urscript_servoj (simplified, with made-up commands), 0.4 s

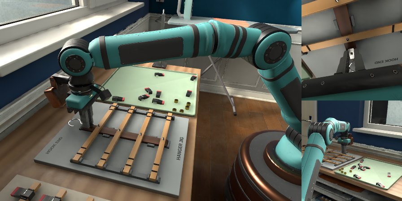R joints -17 39 58 0 83 24, 983 284 43, 1 0 -100, 13 99 0, 14. Base. Camera 738 764 467, 7 -83 -55, -99 -12 4
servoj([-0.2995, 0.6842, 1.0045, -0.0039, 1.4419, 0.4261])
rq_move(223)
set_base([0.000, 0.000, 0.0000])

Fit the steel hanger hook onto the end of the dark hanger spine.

servoj([-0.2994, 0.6936, 1.0350, -0.0039, 1.4093, 0.4262])
rq_move(255)
